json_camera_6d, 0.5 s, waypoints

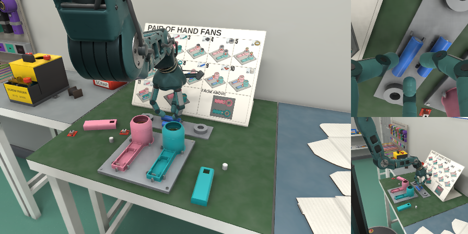R -16 -15 764, 1 86 51, -40 47 -79, 31, tips 0 -25 152, 21 12 152, -21 12 152. Base. Camera 422, 0 -86 -51
{"arm": {"position": [-0.016, -0.015, 0.764], "rotation": [0.919, 0.194, -0.344, -0.395, 0.475, -0.786], "gripper": 0.031, "thumb": [0.000, -0.025, 0.152], "index": [0.021, 0.012, 0.152], "middle": [-0.021, 0.012, 0.152]}, "base": [0.000, 0.000, 0.000]}

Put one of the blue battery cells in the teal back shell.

{"arm": {"position": [-0.017, 0.001, 0.775], "rotation": [0.919, 0.194, -0.344, -0.395, 0.477, -0.785], "gripper": 0.032, "thumb": [0.000, -0.025, 0.153], "index": [0.021, 0.012, 0.152], "middle": [-0.021, 0.012, 0.152]}, "base": [0.000, 0.000, 0.000]}
